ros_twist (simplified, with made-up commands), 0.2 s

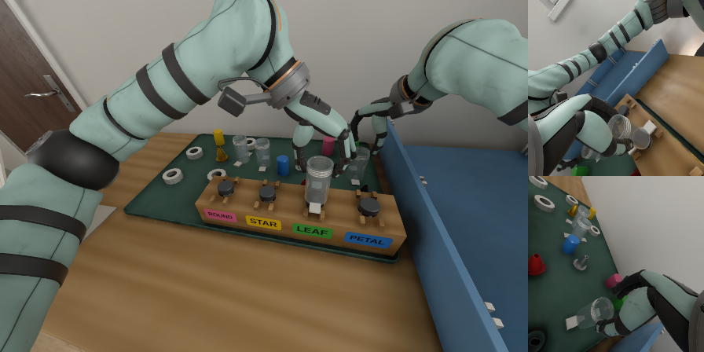R 677 -85 957, 0 1 -100, 82 57 0, 49, tips 13 8 105, 18 70 106, 3 70 105. L 517 10 1005, 0 0 -100, 6 100 0, 33, tips 13 -17 104, 18 -63 105, 3 -62 105. Base. Head 14 21. Camera 268 23 1197, 73 23 -64, 23 -97 -8

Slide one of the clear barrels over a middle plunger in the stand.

right_twist: {linear: {x: 0.000, y: 0.000, z: 0.000}, angular: {x: 0.00, y: 0.00, z: 0.00}}
right_gripper: {position: 0.049}
right_thumb: {thumb_x: 0.000, thumb_y: 0.000, thumb_z: 0.000}
right_index: {index_x: 0.000, index_y: 0.000, index_z: 0.000}
right_middle: {middle_x: 0.000, middle_y: 0.000, middle_z: 0.000}
left_twist: {linear: {x: 0.002, y: -0.001, z: -0.034}, angular: {x: 0.00, y: 0.00, z: 0.00}}
left_gripper: {position: 0.018}
left_thumb: {thumb_x: -0.004, thumb_y: 0.024, thumb_z: 0.005}
left_index: {index_x: 0.000, index_y: -0.010, index_z: 0.000}
left_middle: {middle_x: -0.001, middle_y: -0.008, middle_z: -0.001}
cmd_vel: {linear: {x: 0.000, y: 0.000}, angular: {z: 0.00}}
head: {pan: 0.00, tilt: 0.00}
